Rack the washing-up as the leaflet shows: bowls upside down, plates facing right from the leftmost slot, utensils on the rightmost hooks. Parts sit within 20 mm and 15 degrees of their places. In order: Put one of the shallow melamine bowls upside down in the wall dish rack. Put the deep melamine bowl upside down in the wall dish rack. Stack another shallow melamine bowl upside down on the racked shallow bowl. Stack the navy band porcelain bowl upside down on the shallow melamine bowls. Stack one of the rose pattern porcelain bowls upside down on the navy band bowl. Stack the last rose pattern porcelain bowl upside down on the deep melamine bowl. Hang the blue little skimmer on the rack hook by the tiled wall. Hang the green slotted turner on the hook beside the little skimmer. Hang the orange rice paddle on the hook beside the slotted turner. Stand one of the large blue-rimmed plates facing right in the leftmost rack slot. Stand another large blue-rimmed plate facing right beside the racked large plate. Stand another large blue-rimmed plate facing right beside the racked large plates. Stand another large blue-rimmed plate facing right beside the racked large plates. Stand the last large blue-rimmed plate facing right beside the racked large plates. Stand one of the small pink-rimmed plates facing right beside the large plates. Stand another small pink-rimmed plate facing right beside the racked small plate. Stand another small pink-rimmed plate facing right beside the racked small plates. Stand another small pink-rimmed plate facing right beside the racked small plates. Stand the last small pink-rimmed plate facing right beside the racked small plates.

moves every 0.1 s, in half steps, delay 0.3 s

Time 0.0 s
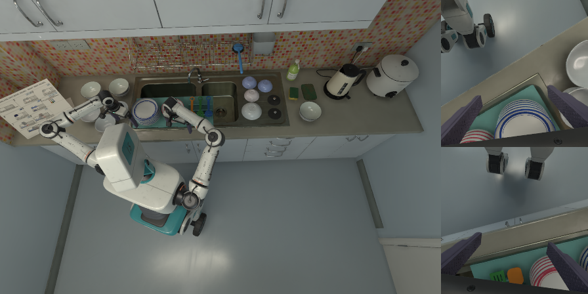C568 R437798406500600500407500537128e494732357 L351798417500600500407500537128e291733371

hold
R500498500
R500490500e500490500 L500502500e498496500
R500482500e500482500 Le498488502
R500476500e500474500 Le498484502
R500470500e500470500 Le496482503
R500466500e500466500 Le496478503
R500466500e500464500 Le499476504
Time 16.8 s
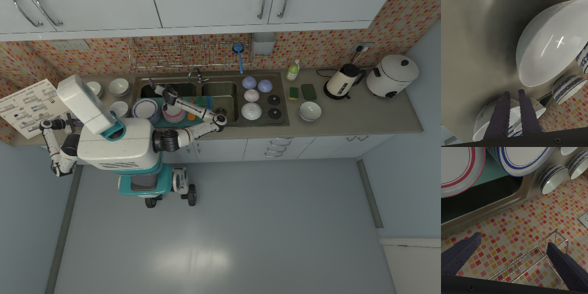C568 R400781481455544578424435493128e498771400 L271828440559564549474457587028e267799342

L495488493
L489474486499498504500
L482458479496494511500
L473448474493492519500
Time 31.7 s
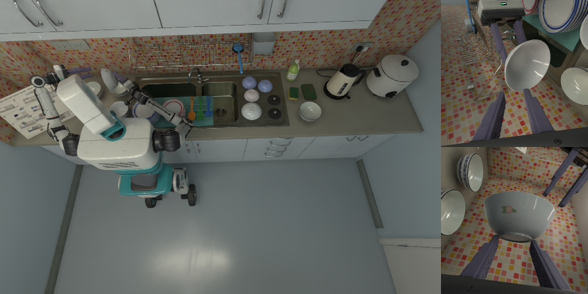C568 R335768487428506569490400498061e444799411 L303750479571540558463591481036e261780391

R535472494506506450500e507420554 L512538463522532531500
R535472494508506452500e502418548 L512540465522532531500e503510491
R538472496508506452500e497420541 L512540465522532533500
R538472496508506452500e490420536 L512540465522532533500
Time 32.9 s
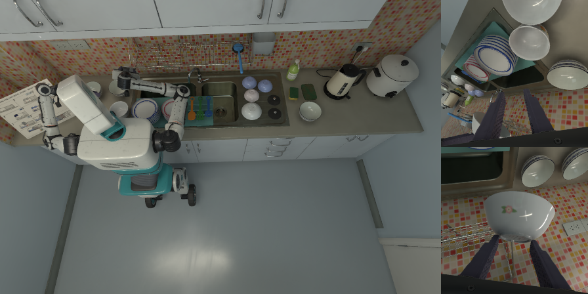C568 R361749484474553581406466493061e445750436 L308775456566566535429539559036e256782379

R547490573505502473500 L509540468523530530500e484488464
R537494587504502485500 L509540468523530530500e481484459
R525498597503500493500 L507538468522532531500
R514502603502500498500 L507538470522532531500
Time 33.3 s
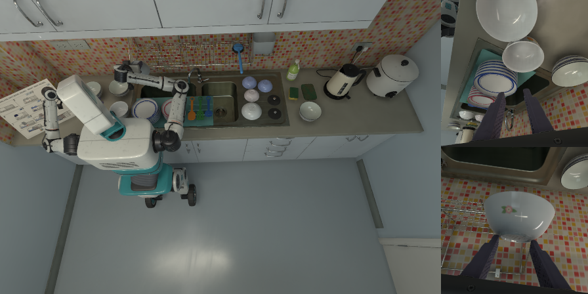C568 R373746494495554584400497496061e445740436 L310784449557575533441510580036e255783374

R504510597e486500500 L508544474519528527500
R498516582e480502501 L507554481516522520500
R496518562e484504501 L508560488510514512500
R496518537e492508499 L506564497505506507500
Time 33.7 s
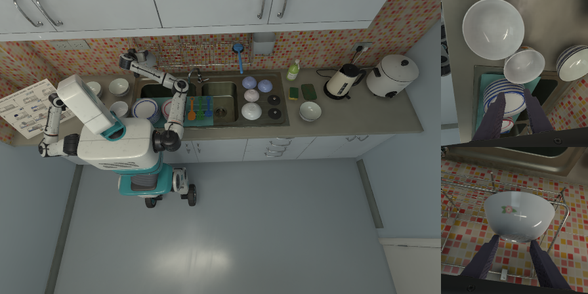C568 R378746516499554584400503497061e445738436 L311793442546582534462483591036e252782366

R497510517 L504554501501502504500
R497504505 L502538502
L500522502
L502508500500500500500
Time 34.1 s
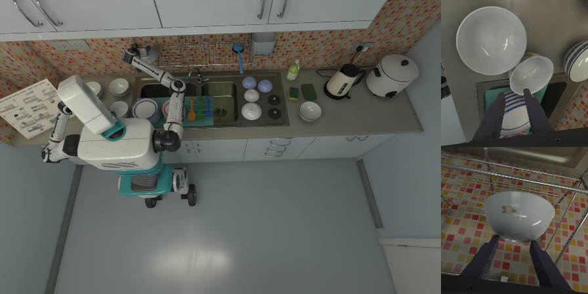C568 R378750528498553585400503496061e441738437 L313807440542583536473474593036e254787358

L500500500
hold
R500500500
R500504502 L504504501502500498500
R499510504 L511510504503502491500
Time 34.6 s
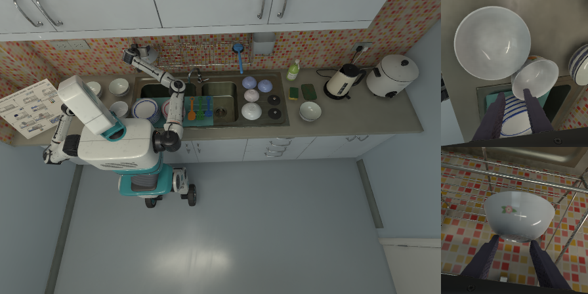C568 R378750528498553585400502496061e441739437 L313811440542584536473474593036e255789357

R497518507498500502500 L520518509503504483500
R495524507 L529528513508508476500
R497526505498502502500 L533536515510508474500
R498524502 L529538517506506479500
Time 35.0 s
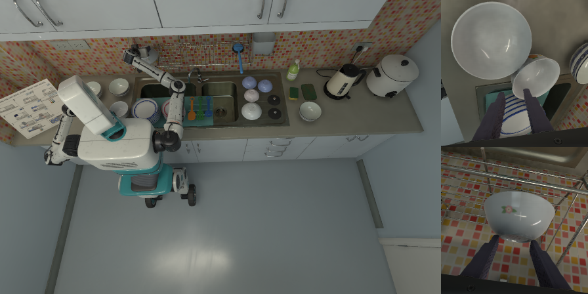C568 R377752529498553584400502496061e441739437 L315812441546581536473474593036e256791355

R498518500500500500517 L523534514504504485500
R498512500 L516530511
R500506500 L510526509502500498464
L505516507
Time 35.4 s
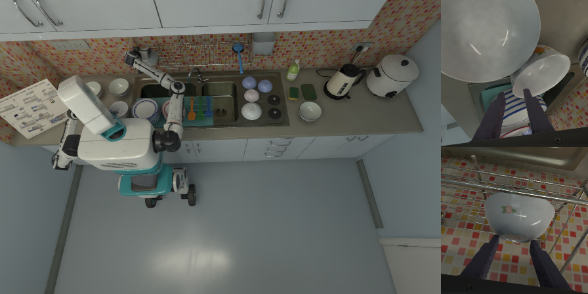C568 R377757530498554584400501497061e440742437 L321820445561570537473474593036e263798351

R500502500 L503508504
hold
hold
hold
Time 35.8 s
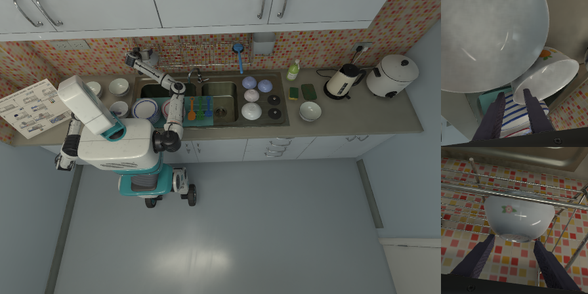C568 R377758530498554584400501497078e440743437 L323825446563568537473474593034e266801351

hold
hold
R500494498 L502494500
R501486494 L502482500
R503478483 L503462504497496496500
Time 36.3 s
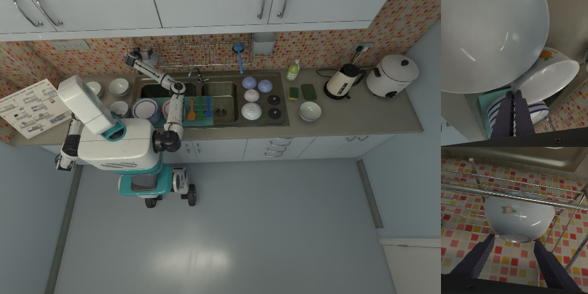C568 R377759530498554584400501497078e440743437 L323825446563568538473474593004e266801351

R505474471 L505442507495492493500
R503474449 L508422511492488487500e497490531
R500478429 L511410514489484484500
R495486414498500502500 L511414518486482478500
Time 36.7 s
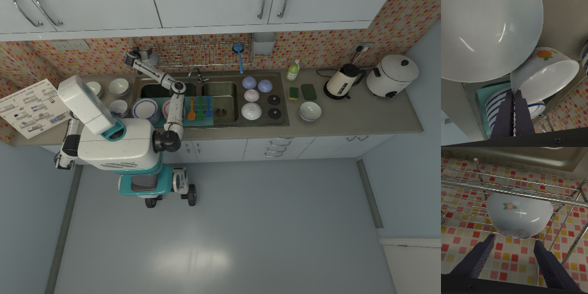C568 R377755527498554584400501497078e441742437 L324819447563568538470476592004e265800352

R492494408497500507500 L506424523483478474500
R485500415496500515500e520508499 L500438526481474471500
R479504426496498525500 L495450527478472469500
R473508440494498534500 L493458530478470469500
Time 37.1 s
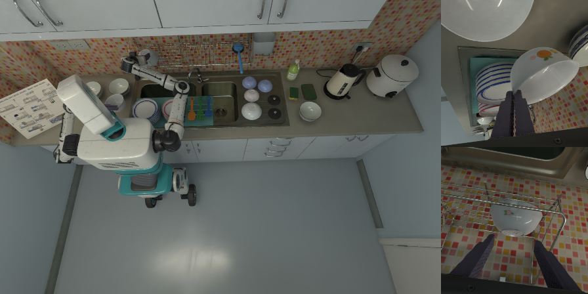C568 R376751510496554584400499496078e446741436 L326800450567563539456491589004e264797361

R469510451493498542500 L491460530478470469500
R466512455494496546500 L489460530478470469500
R465512461494496546506 L489460530480470469500
R462516470494496546500 L489460532480470469500
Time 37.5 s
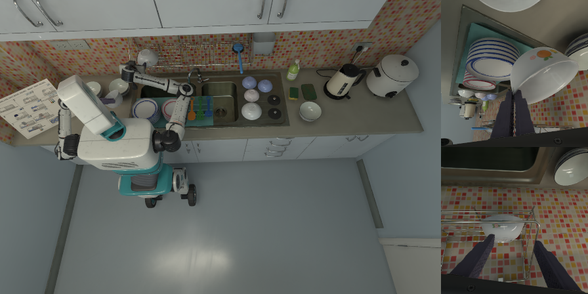C568 R372752495484555582403478495078e450746436 L325789456571554545439518577004e264797366

R458518479494494546500 L489462530478470469500
R458522489494494548500e514564477 L489462530478472469500
R459524497496496547500 L489462530478472469500e512502520
R458524501496496545500 L489462530478470469500e510502521
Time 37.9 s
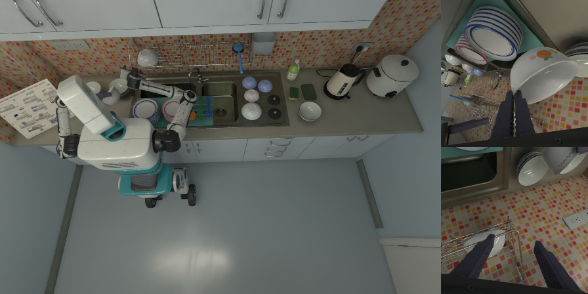C568 R363755487462549579417445494078e453758434 L322781463572545553431545556004e266798369

R456524502494494546500 L487462531478470469500e505498519
R455524500494494548500 L487462531478470469500e506496521
R460524501496496547500 L487464531478470469500e506496523
R460524501496496545500 L487462531478470469500e506494525
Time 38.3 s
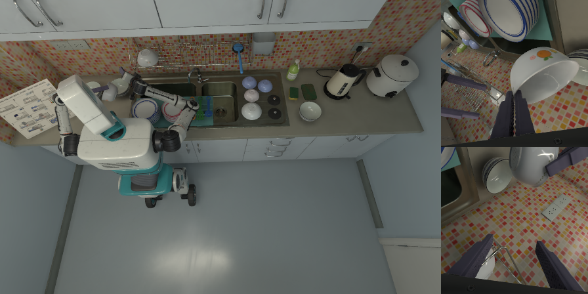C568 R354760487444535575442419495084e455773428 L320772470569538562435569531004e268798374

R460522501496496545500 L487462529478470467500
R464520502497496541500 L487464529478470467500
R470518501496496535500 L487464529478472469500
R482512499496498525500 L486468527479474473500
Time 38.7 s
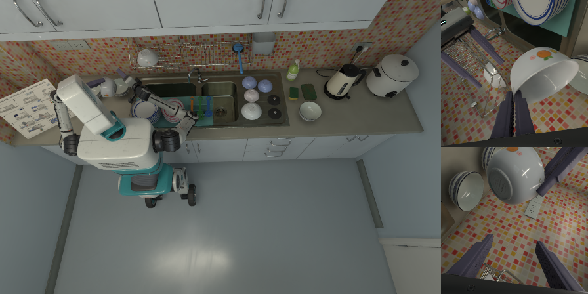C568 R344765487432516572475403498084e453790419 L317764477562534571449586503004e269797379

R489508498499500516500 L488472522482478477500
R494504501 L493480515489484482500
L496488511494488489500
L499494504497494494500
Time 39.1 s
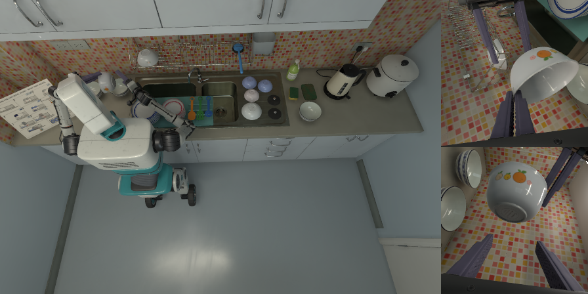C568 R339769487429502570498400500084e446801409 L314757483554533577471594480004e269794385

R500498498
hold
hold
R487498498500498500500
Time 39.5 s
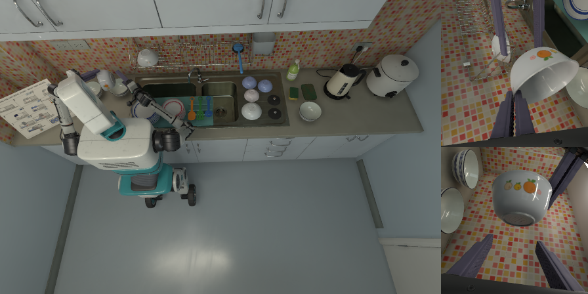C568 R338769487429500570500400500084e445803407 L313754485551533579480594473004e270793389

R475498494
R462498490e472500503
R460500491500498500500e468500503
R470500493e474500500
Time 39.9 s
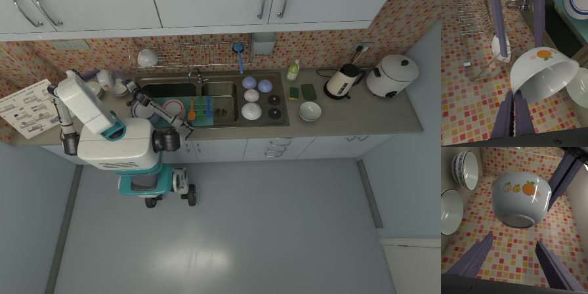C568 R336769487428500570500400500084e444803407 L313754485551533579480594474004e270793389

R483502495e484500499
R491500497
hold
hold
